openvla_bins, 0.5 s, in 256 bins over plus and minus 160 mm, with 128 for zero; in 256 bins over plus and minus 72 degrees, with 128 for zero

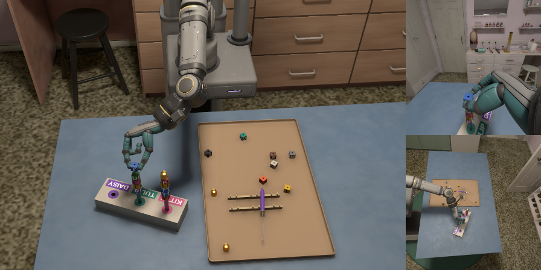R -158 68 1100, -15 99 1, -98 -15 14, 6, tips 13 25 104, 14 50 105, 6 37 54. Base. Camera 1852, 0 -70 -71

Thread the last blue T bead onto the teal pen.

128 134 134 128 128 128 0 128 128 128 128 128 128 128 128 128 128 128 128
